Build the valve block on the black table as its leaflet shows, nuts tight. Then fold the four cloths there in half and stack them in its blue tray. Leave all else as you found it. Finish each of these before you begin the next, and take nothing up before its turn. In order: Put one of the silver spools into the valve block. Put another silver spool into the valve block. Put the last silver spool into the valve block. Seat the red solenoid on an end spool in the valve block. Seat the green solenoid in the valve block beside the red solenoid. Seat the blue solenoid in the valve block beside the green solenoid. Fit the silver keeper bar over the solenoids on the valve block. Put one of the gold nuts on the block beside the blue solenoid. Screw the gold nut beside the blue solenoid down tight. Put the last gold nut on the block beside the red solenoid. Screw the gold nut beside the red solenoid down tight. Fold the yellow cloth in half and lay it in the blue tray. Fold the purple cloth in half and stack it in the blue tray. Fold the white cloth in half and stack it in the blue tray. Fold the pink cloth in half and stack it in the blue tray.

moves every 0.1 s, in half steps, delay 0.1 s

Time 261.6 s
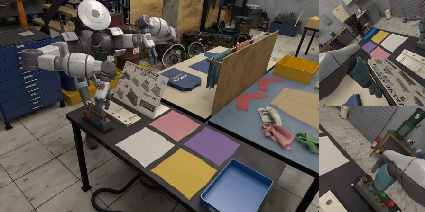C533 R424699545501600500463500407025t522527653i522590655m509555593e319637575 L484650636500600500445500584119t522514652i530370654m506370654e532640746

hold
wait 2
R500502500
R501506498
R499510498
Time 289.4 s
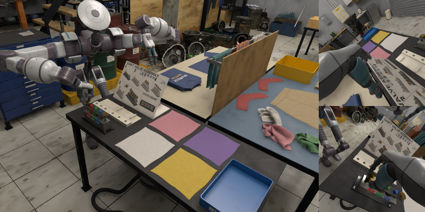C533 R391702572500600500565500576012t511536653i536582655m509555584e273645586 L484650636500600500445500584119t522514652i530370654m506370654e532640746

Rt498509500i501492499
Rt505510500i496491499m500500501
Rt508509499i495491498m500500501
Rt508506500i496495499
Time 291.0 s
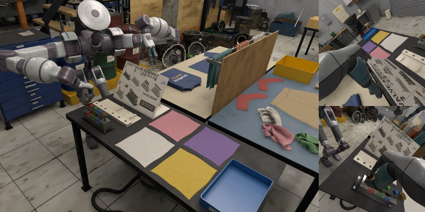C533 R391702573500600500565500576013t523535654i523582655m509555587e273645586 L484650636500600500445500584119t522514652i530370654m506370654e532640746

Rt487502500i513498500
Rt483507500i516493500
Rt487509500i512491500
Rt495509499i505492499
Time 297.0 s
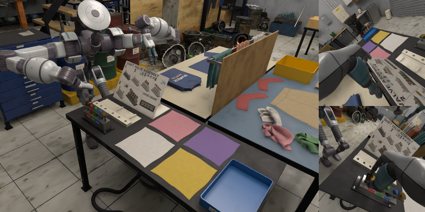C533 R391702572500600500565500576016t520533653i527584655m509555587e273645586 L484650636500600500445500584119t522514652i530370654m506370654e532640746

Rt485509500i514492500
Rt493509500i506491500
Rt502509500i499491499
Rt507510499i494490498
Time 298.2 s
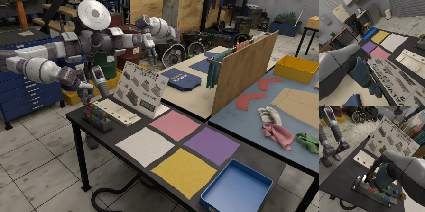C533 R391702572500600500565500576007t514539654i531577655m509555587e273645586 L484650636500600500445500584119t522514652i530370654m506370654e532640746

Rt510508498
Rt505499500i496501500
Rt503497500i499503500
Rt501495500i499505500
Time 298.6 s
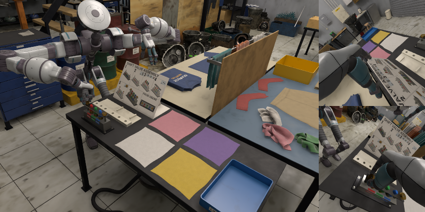C533 R391702572500600500565500576010t522537654i523580655m509555587e273645586 L484650636500600500445500584119t522514652i530370654m506370654e532640746

Rt498496500i503503500
Rt491499500i509500500
Rt485505500i515496500
Rt483509500i515492500
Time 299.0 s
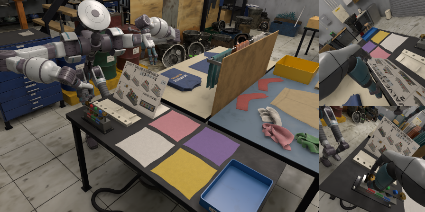C533 R391702572500600500565500576015t517533654i530583655m509555587e273645586 L484650636500600500445500584119t522514652i530370654m506370654e532640746

Rt490509500i509492500
Rt498509499i501492499
Rt506510499i496491498
Rt508509499i495491498
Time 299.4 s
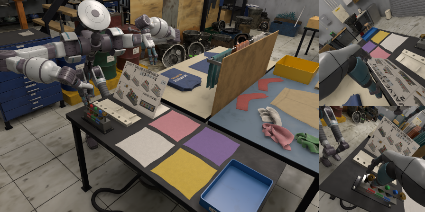C533 R391702572500600500565500576000t505544654i540573655m509555587e273645586 L484650636500600500445500584119t522514652i530370654m506370654e532640746

Rt508505500i496495499
Rt508504500i496497499
Rt509504499i495497498
Rt510504498i494498498
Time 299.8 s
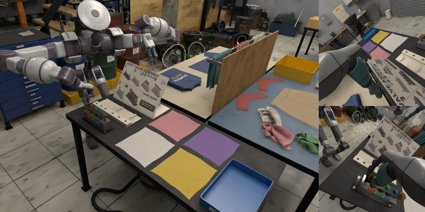C533 R391702572500600500565500576000t507543654i537573655m509555587e273645586 L484650636500600500445500584119t522514652i530370654m506370654e532640746

Rt512504498i494497498
Rt512505498i493496498
Rt512506498i493495498
Rt511507498i494494498
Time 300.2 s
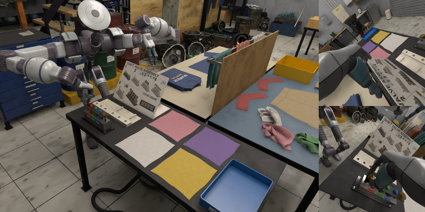C533 R391702573500600500565500576008t515539653i529578655m509555587e273645586 L484650636500600500445500584119t522514652i530370654m506370654e532640746

Rt509508498
Rt503498500i497502500
Rt501495500i499504500
Rt499495500i501504500
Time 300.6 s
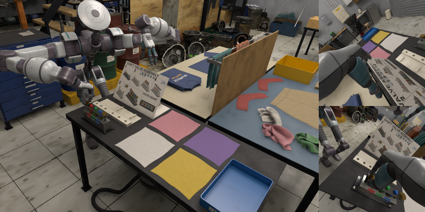C533 R391702573500600500565500576011t523537653i523581655m509555587e273645586 L484650636500600500445500584119t522514652i530370654m506370654e532640746

Rt493498500i506502500
R500502500t487503500i513498500
Rt483507500i515493500
Rt487509500i512491500
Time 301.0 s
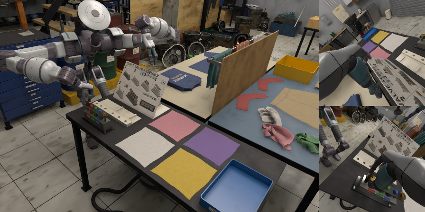C533 R391702572500600500565500576014t513535654i533583655m509555587e273645586 L484650636500600500445500584119t522514652i530370654m506370654e532640746

Rt495509499i504492499
Rt503509499i498491498
Rt507509499i495491498
Rt508506500i496494499
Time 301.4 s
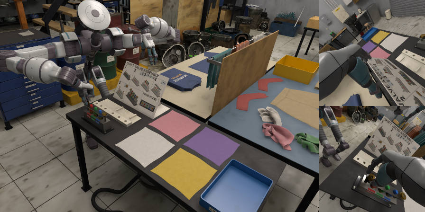C533 R391702572500600500565500576000t505544653i539572654m509555587e273645586 L484650636500600500445500584119t522514652i530370654m506370654e532640746

Rt508505500i496496499
Rt509504500i496497499
Rt510504499i495497498
Rt511504498i493497498
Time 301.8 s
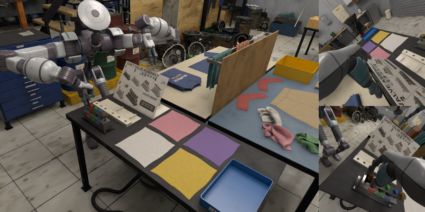C533 R391702572500600500565500576002t508542654i537573655m509555587e273645586 L484650636500600500445500584119t522514652i530370654m506370654e532640746

Rt512505498i493497498
Rt512506498i493496498
Rt511507498i494494498
Ri495493498
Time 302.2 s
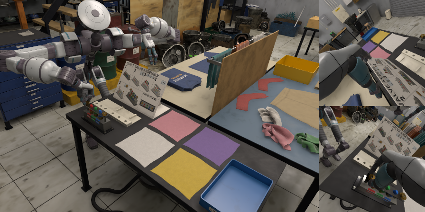C533 R391702573500600500565500576008t519538654i528578655m509555587e273645586 L483650636500600500445500584119t522514652i530370654m506370654e532640746

Rt503499500i496501500
Rt500496500i498504500
Rt499495500i499505500
Rt496497500i504503500
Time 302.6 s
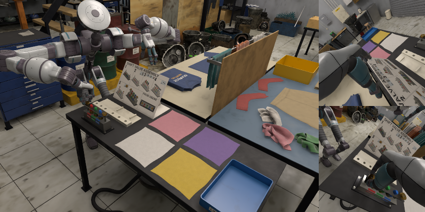C533 R391702573500600500565500576013t523535654i523582655m509555587e273645586 L483650636500600500445500584119t522514652i530370654m506370654e532640746

Rt489501500i510500500
Rt484506500i516495500
Rt484509500i514492500
Rt492509499i508492499
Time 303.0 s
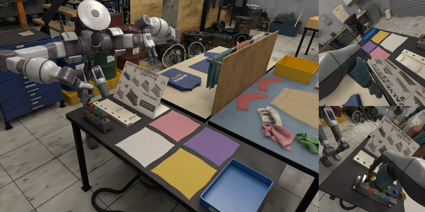C533 R391702572500600500565500576011t509536654i537581655m509555587e273645586 L484650636500600500445500584119t522514652i530370654m506370654e532640746

Rt500509499i500491499
Rt506509499i495491498
Rt508509499i495491498
Rt508506500i496496499
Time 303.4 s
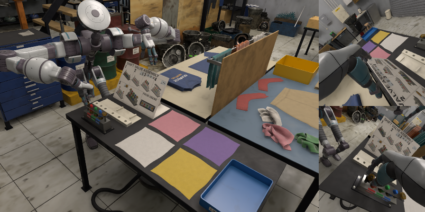C533 R391703572500600500565500576000t506544653i539571654m509555587e273645586 L484650636500600500445500584119t522514652i530370654m506370654e532640746

Rt508505500i496497499
Rt510504499i495498499
Rt511504498i494498498
Rt512505498i493497498
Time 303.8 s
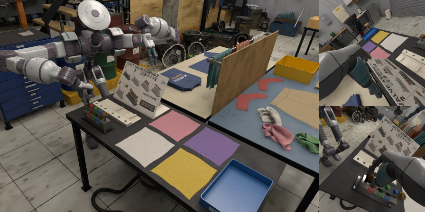C533 R391702572500600500565500576003t509541654i535574655m509555587e273645586 L484650636500600500445500584119t522514652i530370654m506370654e532640746

Rt512506498i493496498
Rt512507498i494495498
Rt510508498i495494498
Rt508508498
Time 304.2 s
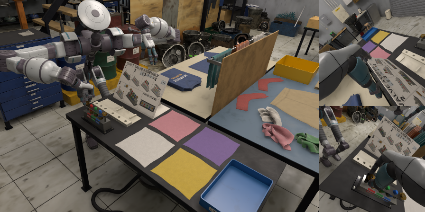C533 R391703572500600500565500576009t519538654i526579655m509555587e273645586 L484650636500600500445500584119t522514652i530370654m506370654e532640746

Rt503498500i498503500
Rt501495500i499505500
Rt499495500i502504500
Rt492498500i507501500
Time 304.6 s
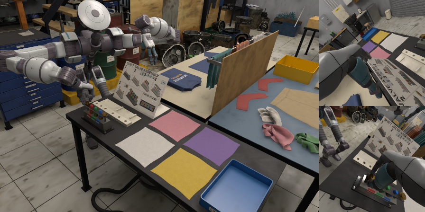C533 R391702572500600500565500576014t522535654i523583655m509555587e273645586 L484650636500600500445500584119t522514652i530370654m506370654e532640746

Rt486503500i514497500
Rt483508500i515493500
Rt489509500i511492500
Rt497509499i503492499
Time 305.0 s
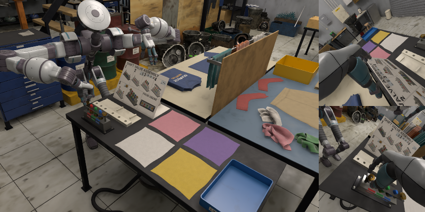C533 R391702572500600500565500576009t506538654i539579655m509555587e273645586 L484650636500600500445500584119t522514652i530370654m506370654e532640746

Rt505510499i497491499
Rt507509499i494491498
Rt508506500i496495499
Rt507505500
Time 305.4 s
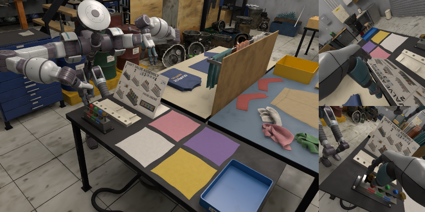C533 R391702572500600500565500576000t506544653i538571655m509555587e273645586 L484650636500600500445500584119t522514652i530370654m506370654e532640746

Rt507505500i497496499
Rt508505499
Rt508505499i496497498
Rt508505499
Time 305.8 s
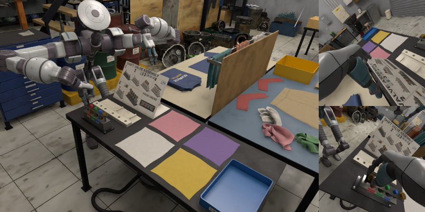C533 R391702572500600500565500576001t508543654i537573655m509555587e273645586 L484650636500600500445500584119t522514652i530370654m506370654e532640746

Rt508505499i496496498
Rt508505499i497496499
hold
Rt501499500i500502500
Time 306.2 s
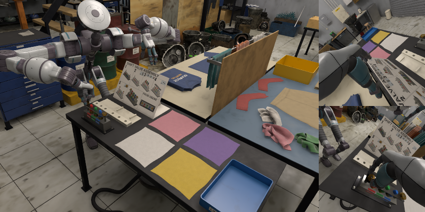C533 R391702572500600500565500576005t511540654i534576655m509555587e273645586 L484650636500600500445500584119t522514652i530370654m506370654e532640746

Rt499497500i502504500
Rt498497500i503505500
Rt497499500i504502500
Rt495501500i504499500
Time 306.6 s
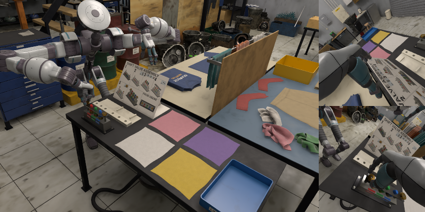C533 R391702572500600500565500576010t510538654i536580655m509555587e273645586 L484650636500600500445500584119t522514652i530370654m506370654e532640746

Rt494504500i505496500
Rt495505500i505496500
Rt499506499i501495499
Rt504507500i497493499
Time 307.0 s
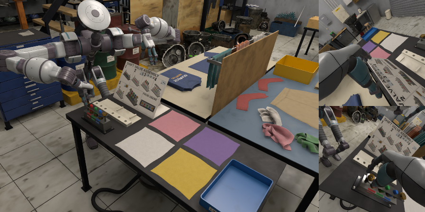C533 R391702572500600500565500576004t503541654i542576655m509555587e273645586 L484650636500600500445500584119t522514652i530370654m506370654e532640746

Rt507509499i494491498
Rt509506500
Ri497496499
hold
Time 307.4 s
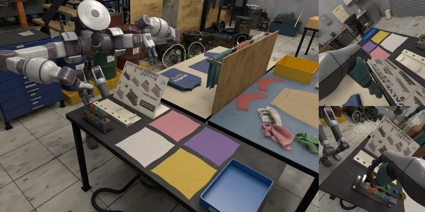C533 R391702572500600500565500576000t506544654i538571654m509555587e273645586 L484650636500600500445500584119t522514652i530370654m506370654e532640746

hold
hold
hold
Rt507506500i497496499
Rt507506499
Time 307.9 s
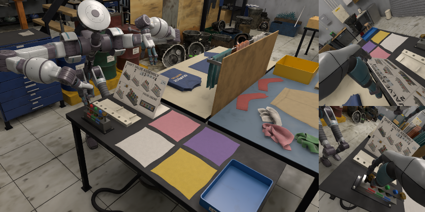C533 R391702572500600500565500576000t507543654i538572655m509555587e273645586 L484650636500600500445500584119t522514652i530370654m506370654e532640746

hold
Rt505508499i498494498
Rt502505499i500498498
Rt498501500i503503500
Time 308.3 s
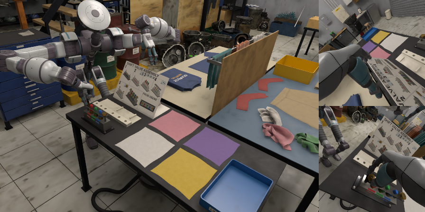C533 R391702572500600500565500576001t507542654i537572655m509555587e273645586 L484650636500600500445500584119t522514652i530370654m506370654e532640746

Rt497498500i504505500
Rt501496500i501506501
Rt507494499i494507500
Rt513493500i487507500
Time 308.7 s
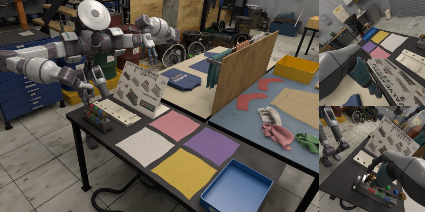C533 R391702573500600500565500576007t506539654i539578655m509555587e273645586 L484650636500600500445500584119t522514652i530370654m506370654e532640746

Rt515494500i486505500
Rt498501500i502499500
Rt499500500i500499500m500499503
Rt503498500i496500500m499499506
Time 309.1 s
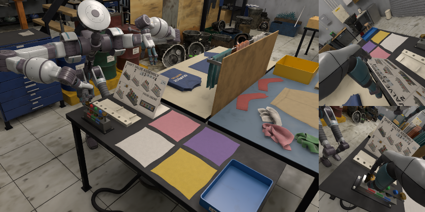C533 R391702572500600500565500576014t516535654i530583655m509555587e273645586 L484650636500600500445500584119t522514652i530370654m506370654e532640746

hold
Rt505504500i495500500
Rt501507500i498496500
Ri500494500
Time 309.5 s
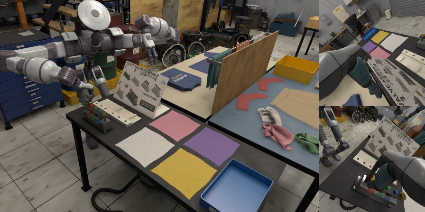C533 R391702572500600500565500576013t521535654i523583655m508554593e273645586 L484650636500600500445500584119t522514652i530370654m506370654e532640746

Rt500501500i501493500
Rt500504499i500496499
Rt501508498i501493498m501500497
Rt501510497i501492497m501499496
hold
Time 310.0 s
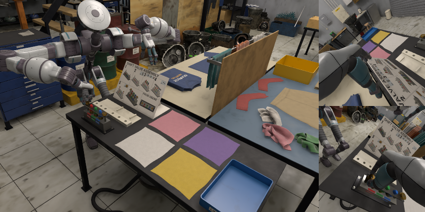C533 R391702573500600500565500576010t521537654i523580655m508554593e273645586 L484650636500600500445500584119t522514652i530370654m506370654e532640746

Rm500500496
Rm500500496
hold
Rm500500496
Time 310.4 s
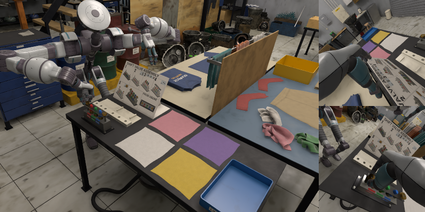C533 R391703572500600500565500576009t522538653i523580655m509554587e273645586 L484650636500600500445500584119t522514652i530370654m506370654e532640746

hold
Rm500500496
hold
Rm500501497
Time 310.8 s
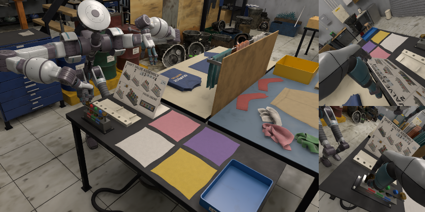C533 R391703572500600500565500576009t522538653i523580655m509554583e273645586 L484650636500600500445500584119t522514652i530370654m506370654e532640746

hold
hold
Rt501508498m500501498
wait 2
Rt501506499i501495499m500500502
Rt500497500i500503500m500499503
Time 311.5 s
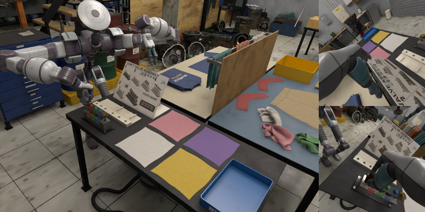C533 R391703572500600500565500576010t522538653i523580655m509556578e273645586 L484650636500600500445500584119t522514652i530370654m506370654e532640746

Rt499495500i501505500m500499504
Rt494497500i506503500m500500503
Rt487502500i512499500m500500503
Rt483507500i515493500m500500503
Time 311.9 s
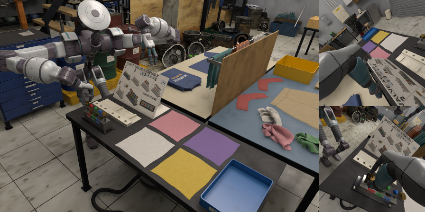C533 R391702572500600500565500576015t518534653i527584655m509555583e273645586 L484650636500600500445500584119t522514652i530370654m506370654e532640746

Rt486509500i513491500
Rt494509500i505491500m500500502
Rt503510500i498491499
Rt508510499i494491498
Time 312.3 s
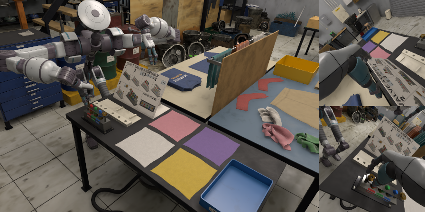C533 R391702572500600500565500576003t502542654i542575655m509555586e273645586 L484650636500600500445500584119t522514652i530370654m506370654e532640746

Rt509507500m500500501
Ri497497499
Rt509504499i497498498
Rt510504499i495498499m500500501
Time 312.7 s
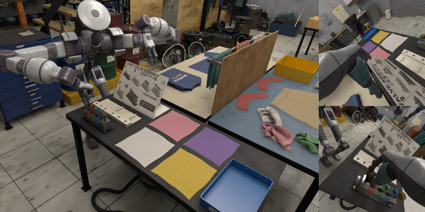C533 R391702572500600500565500576000t506544654i537572655m509555587e273645586 L484650636500600500445500584119t522514652i530370654m506370654e532640746

Rt511504498i494498498
Rt512504498i493498498
Rt512505498i493497498
Rt511506498i493495498
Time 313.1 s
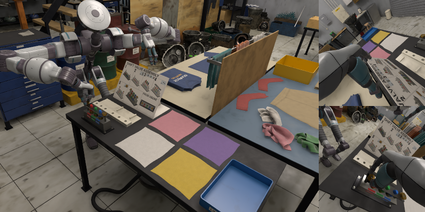C533 R391703572500600500565500576006t513540653i531577655m509555587e273645586 L484650636500600500445500584119t522514652i530370654m506370654e532640746

Rt510507498i495494498
Rt505499500i497502500
Rt503497500i499504500
Rt501495500i500505500
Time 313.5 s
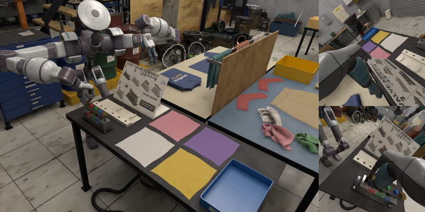C533 R391703572500600500565500576010t521537654i524581655m509555587e273645586 L484650636500600500445500584119t522514652i530370654m506370654e532640746

Rt497497500i503503500
Rt489500500i509500500
Rt484506500i515495500
Rt484509500i515491500
